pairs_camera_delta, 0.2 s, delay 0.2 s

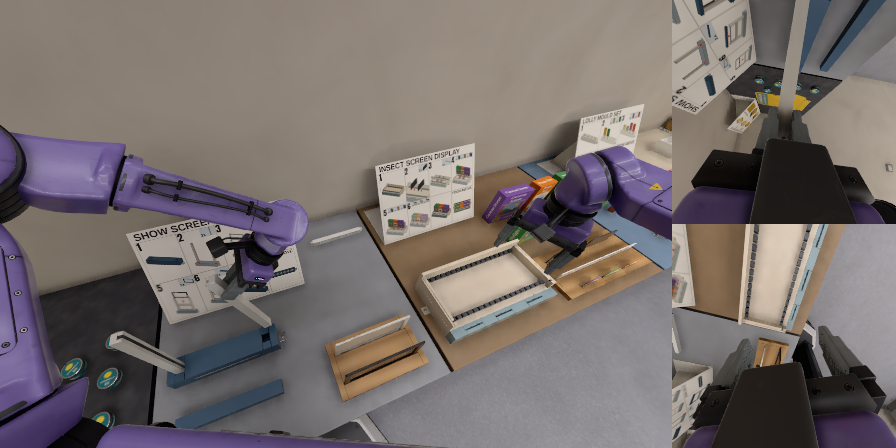R 413 63 546, 0 66 75, 73 51 -45, 94. L -223 135 520, -64 66 39, 34 71 -62, 19. Base. Camera 773, 0 -66 -75

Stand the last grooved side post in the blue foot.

R: position x=+0 y=+0 z=+0 rotation rx=+0.0 ry=+0.0 rz=+0.0 | L: position x=+37 y=+19 z=-5 rotation rx=-3.2 ry=-7.6 rz=+5.8 grip=-19
